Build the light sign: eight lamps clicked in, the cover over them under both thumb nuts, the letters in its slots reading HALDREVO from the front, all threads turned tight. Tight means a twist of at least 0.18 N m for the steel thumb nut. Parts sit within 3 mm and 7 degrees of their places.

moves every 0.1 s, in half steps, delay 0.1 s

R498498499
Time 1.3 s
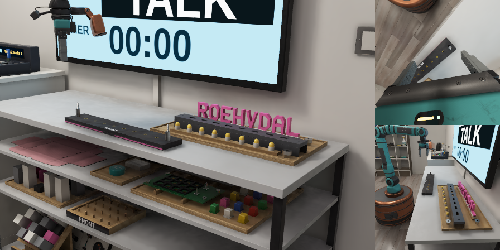C515 R393549630500600500467500594110

B502498500
B507494501
B514487503
B522480505
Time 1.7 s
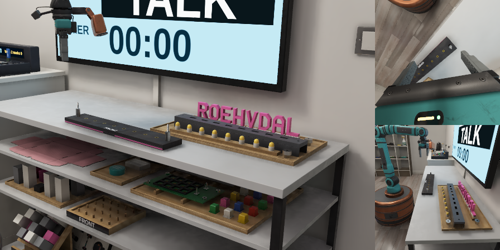C515 R395549629500600500467500594110

B529474506
B535468506
B540464507
B545460509
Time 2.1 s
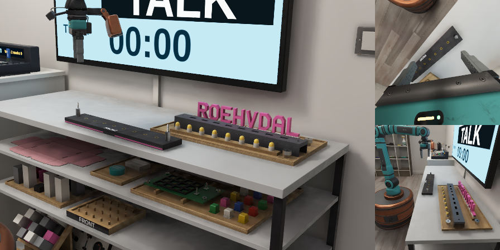C515 R410549625500600500465500594110

B548457510
B551454510
B552453509
B552453510
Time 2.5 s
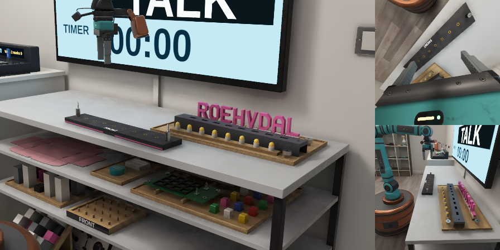C515 R433549618500600500462500593110

B551454510
B550456510
B547458509
B543461508
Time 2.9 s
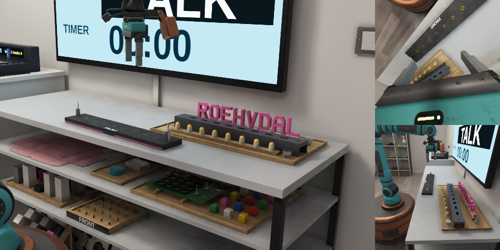C515 R458549611500600500460500592110

B538465507
B533471506
B526476505
B519482504
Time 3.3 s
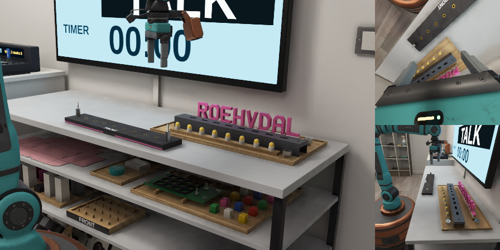C515 R478549606500600500458500591110

B512489502
hold
hold
hold
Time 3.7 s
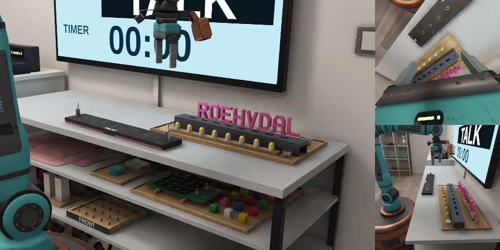C515 R482549605500600500458500591110

hold
hold
R503512503500494500490
R509528508500486500470
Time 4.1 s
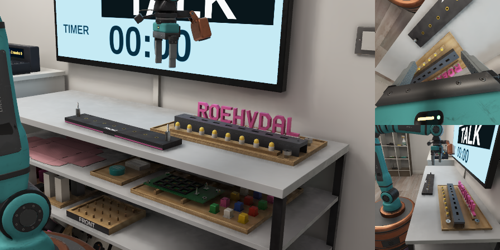C515 R482549605500600500457500590110

R517554514500474500500
R523572519500466500470
R529586522500460500500
R530592523500456500482
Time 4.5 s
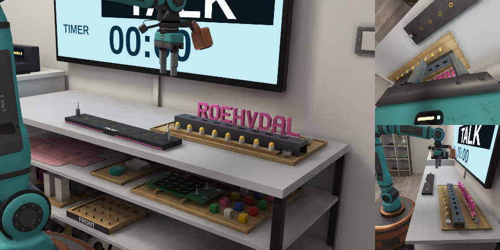C515 R485558608500600500445500583059

R530598523501456498500
R526602522501460498490
R521600518501468498500
R515598513500474500500
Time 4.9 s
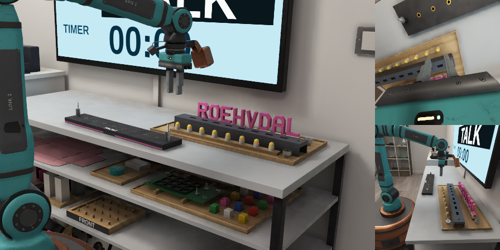C515 R490577613500600500424500566031

R511590509500482500500
R506584505
R502564501501494498500
R500546500501498498497
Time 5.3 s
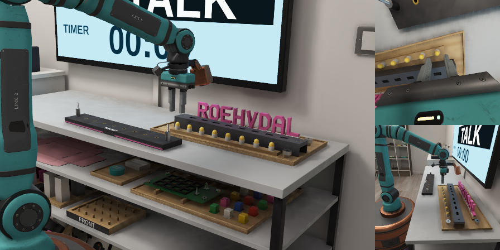C515 R492590614500600499419500559031

R498526499
R500514497
hold
hold
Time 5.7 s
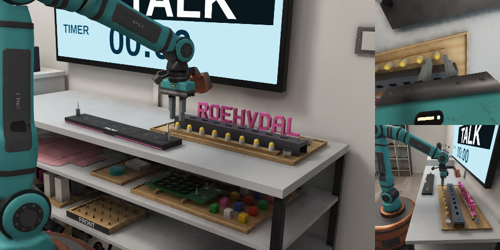C515 R492596614500600500419500559028

R498498499
hold
hold
hold
hold
R498496499
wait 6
R500512497
R500528497
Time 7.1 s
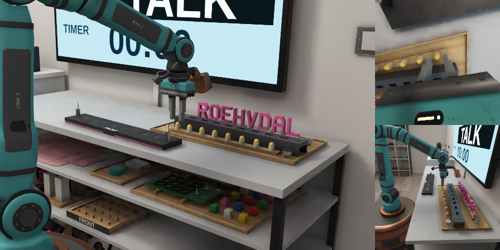C515 R492595614500600500419500559028

R501538496
R501538496
R501524498
hold
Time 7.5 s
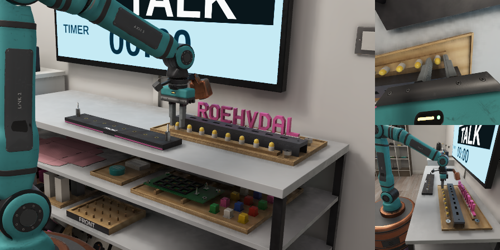C515 R492602614500600500419500559028

R498502499
R498498499500500500472
hold
hold
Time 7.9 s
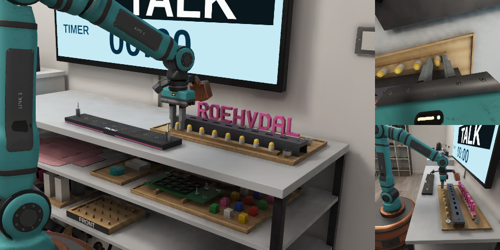C515 R492602614500600500419500559016

hold
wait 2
R498480499
R494462500
R468452507
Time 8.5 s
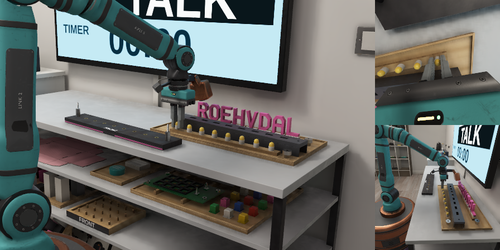C515 R492600614500600500419500559015

R438454518
R407464529
R389476534502502501500
R377484537
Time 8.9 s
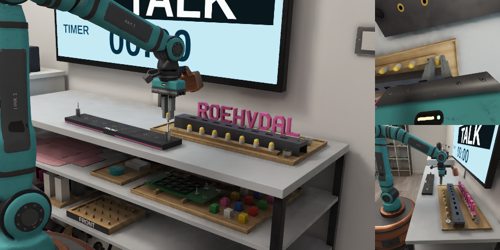C515 R479594618501600500419501559015

R368490540
R362492542502502501500
R357496544
R355498544
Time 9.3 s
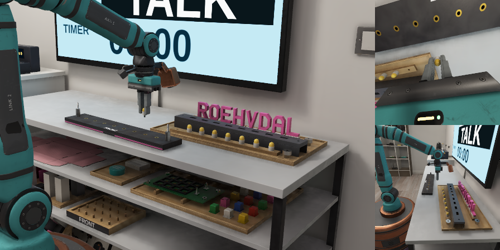C515 R460593624501600500420501560015

R355498544500502503500
R356500543500504503500
R360502541
R367504539
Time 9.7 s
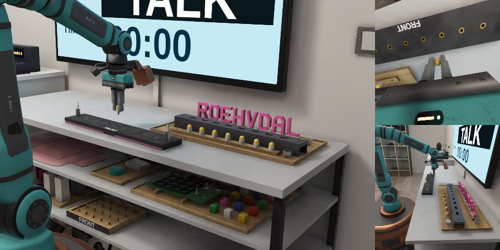C515 R436593631501600500421501561015

R374504540502502501500
R382508536
R396512532
R424516522
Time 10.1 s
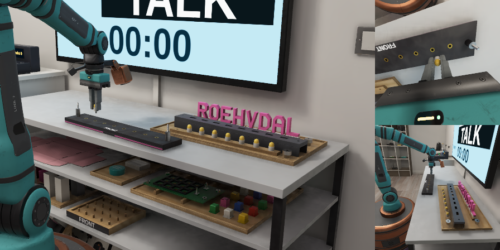C515 R416594637501600500421501562015

R453518512
R476516506
R490512502
hold
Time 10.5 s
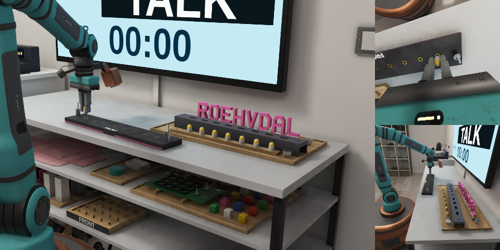C515 R408597640500600500421500562015

R497502497
hold
hold
hold
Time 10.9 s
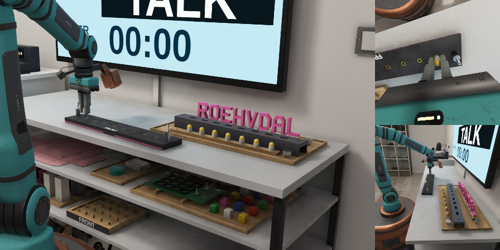C515 R407598640500600500421500562015

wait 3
R501502498
R504508498
R505512497
R504512498
R501514498500502500500
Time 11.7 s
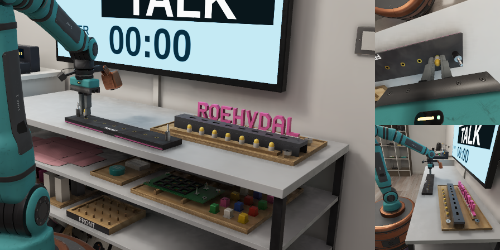C515 R408600640500600500421500562015

R498516499
R498520499
R498524499
hold
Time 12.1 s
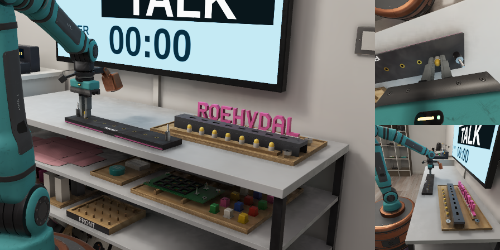C515 R408602640500600500422500563015

hold
R498514499
hold
hold
R498504499
R498496499
R498494499
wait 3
R498492499500500500514
hold
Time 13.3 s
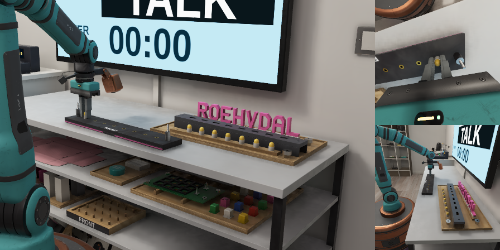C515 R408602640500600500422500563015

hold
R500496497
R500490497
R500472497
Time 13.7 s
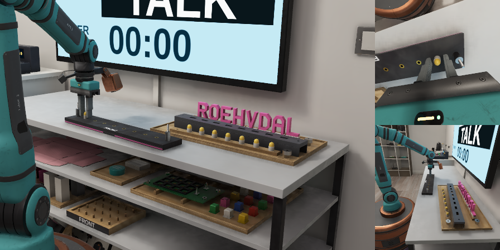C515 R408601640500600500422500563029

R514456493
R537448484
R567452473500498500500
R591464464
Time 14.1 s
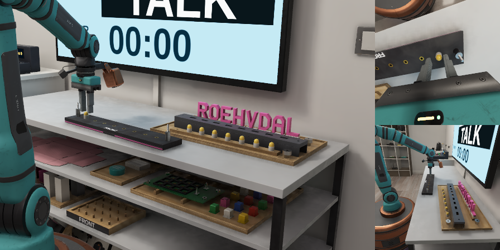C515 R410596639500600500422500563029

R610476457
R621484453501498498500
R629488450
R635492449
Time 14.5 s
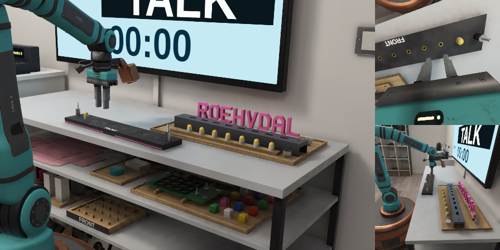C515 R427591633499600500421499562029

R640494446498498499500
R644496444
R647498444
R646500443500498497500
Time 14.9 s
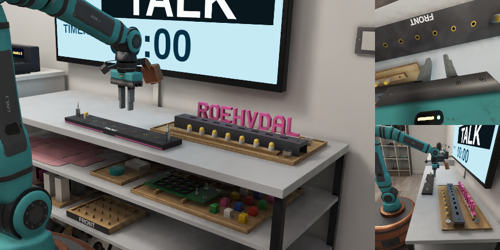C515 R453590624499600500421499561029

R643500446
R638502446500496497500
R632502450
R625504452
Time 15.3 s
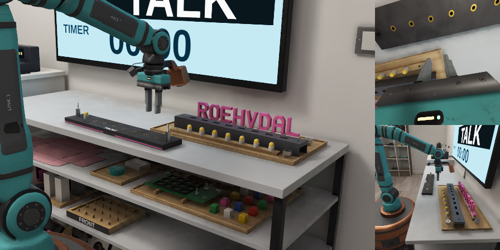C515 R474590617499600500420499560029

R617506455
R609510459
R588514467498498499500
R559518477
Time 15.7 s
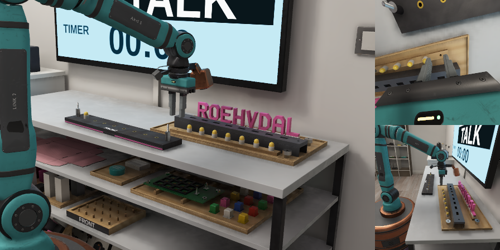C515 R494592609499600500420499559029

R530518486
R514512493
R505508497
hold
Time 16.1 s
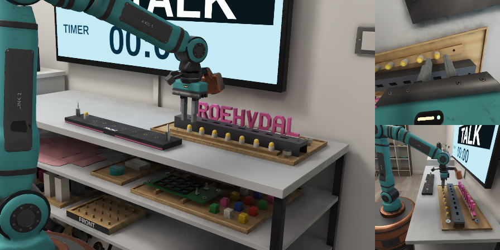C515 R502595607500600500419500559029

hold
hold
hold
R498514499
R498528499
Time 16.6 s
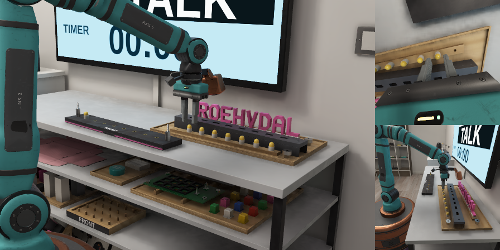C515 R502595606500600500419500559029

R498540499
R498538499
R498524499
hold
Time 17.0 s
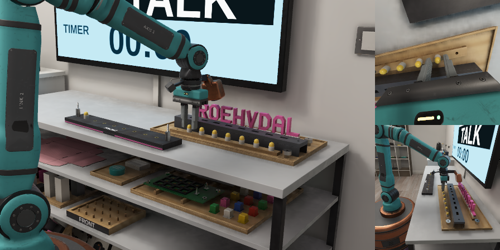C515 R502601606500600500419500559029

hold
R498500499500500500471
hold
R498498499
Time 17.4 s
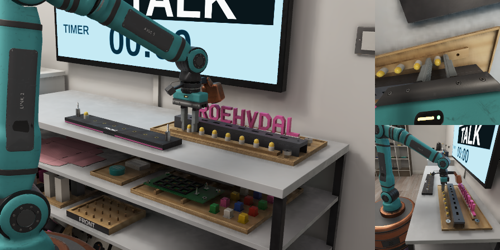C515 R502603606500600500419500559016

hold
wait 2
R498480499
R494462500
R468452510
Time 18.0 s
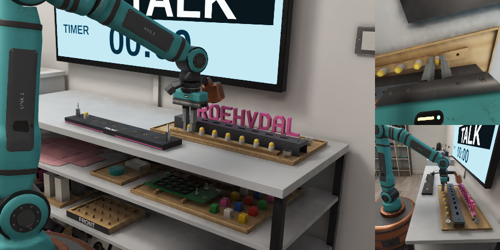C515 R502601606500600500419500559015

R438454518501502498500
R406466527
R388476533
R377486537
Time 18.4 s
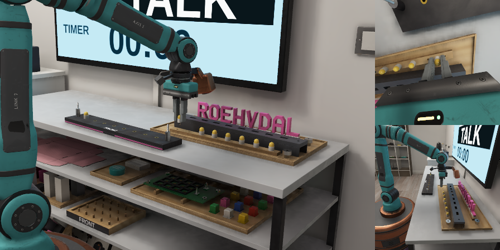C515 R492595610501600500419501559015

R371490540502502501500
R364494542
R359494543
R356498543500502503500
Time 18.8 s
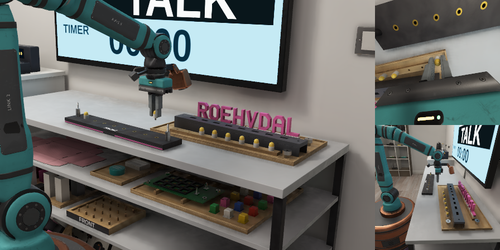C515 R470593616501600500420501560015

R356498543
R359500543500504503500
R362500542
R367502539
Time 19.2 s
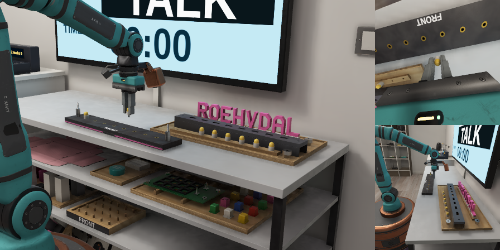C515 R447593623501600500421501561015

R374504537502502501500
R384508535
R398512531
R425518523
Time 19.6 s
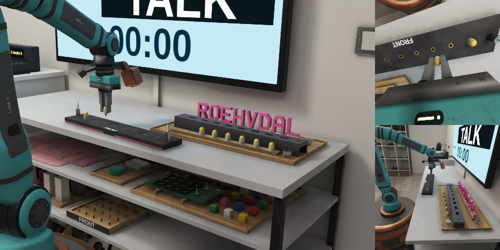C515 R426594629501600500421501562015

R454520514
R476516506
R489510501
R494504500500502500500
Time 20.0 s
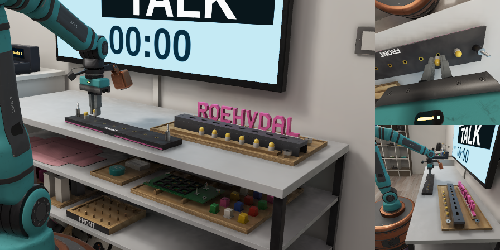C515 R418598632500600500421500562015

R498502499
R498500499
hold
hold
R498504499
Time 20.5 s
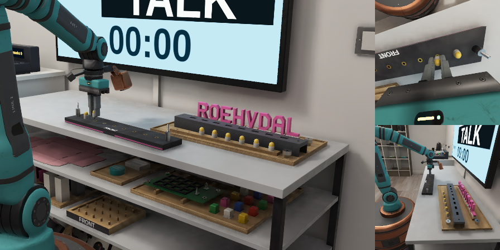C515 R418598632500600500422500563015

R500512500
R501518498
R501520498
R498522499
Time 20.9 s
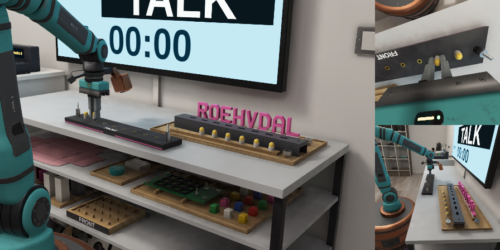C515 R418600632500600500422500563015

R498524499
R498522499
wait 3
R498504499
R498496499
R498494499
hold
hold
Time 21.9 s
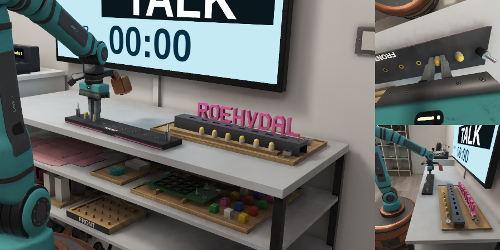C515 R418602632500600500422500563015

hold
R498492499500500500514
hold
R500496497
hold
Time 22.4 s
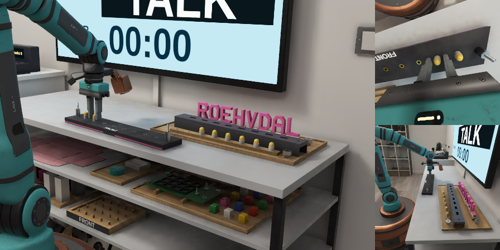C515 R418601632500600500422500563029

R500490497
R498470499
R512454495
R536448486
R567454473500498500500
